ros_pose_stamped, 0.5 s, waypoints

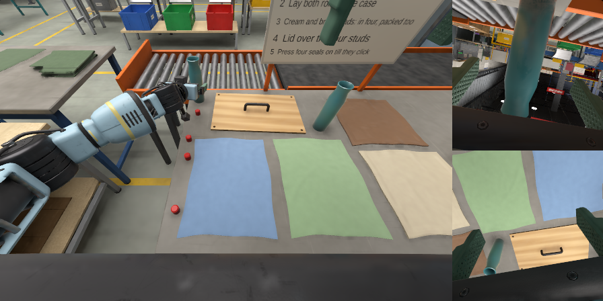R 398 -169 419, 0 0 -100, 0 100 0, 110. L 791 142 121, 93 -13 -34, 14 99 0, 110. Base. Head 0 53. Camera 197 0 476, 60 0 -80, 0 -100 0
right_pose: {position: {x: 0.3979, y: -0.1692, z: 0.4185}, orientation: {x: 0.000, y: -1.000, z: 0.001, w: 0.000}}
right_gripper: {position: 0.1100}
left_pose: {position: {x: 0.7907, y: 0.1416, z: 0.1211}, orientation: {x: 0.059, y: 0.816, z: -0.039, w: 0.574}}
left_gripper: {position: 0.1100}
base: {forward: 0.0000, left: 0.0000, turn_left: 0.000}
head: {pan: 0.001, tilt: 0.925}

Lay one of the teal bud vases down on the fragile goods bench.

right_pose: {position: {x: 0.3978, y: -0.1691, z: 0.4186}, orientation: {x: 0.000, y: -1.000, z: 0.001, w: 0.000}}
left_pose: {position: {x: 0.8046, y: 0.1403, z: 0.1131}, orientation: {x: 0.059, y: 0.816, z: -0.039, w: 0.574}}
base: {forward: 0.0001, left: 0.0001, turn_left: 0.000}
